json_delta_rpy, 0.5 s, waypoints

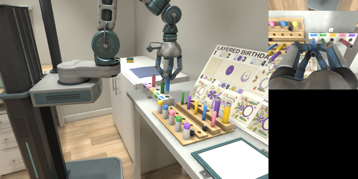R 491 -49 146, 0 0 -100, 51 86 0, 13, tips 0 -15 158, 16 0 157, 0 17 158, -17 0 157. Base. Camera 255 -813 406, 9 92 -38, 99 -11 -3

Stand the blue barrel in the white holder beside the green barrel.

{"arm": {"position": {"x": 1.8, "y": -0.6, "z": -11.8}, "grip": 0.00, "thumb": {"thumb_x": 0.0, "thumb_y": 13.8, "thumb_z": -6.8}, "index": {"index_x": -16.8, "index_y": 0.0, "index_z": -8.9}, "middle": {"middle_x": 0.0, "middle_y": -20.9, "middle_z": -11.9}, "ring": {"ring_x": 17.8, "ring_y": 0.0, "ring_z": -10.0}}, "base": {"forward": 0.1, "left": 0.0, "turn_left": 0.0}}
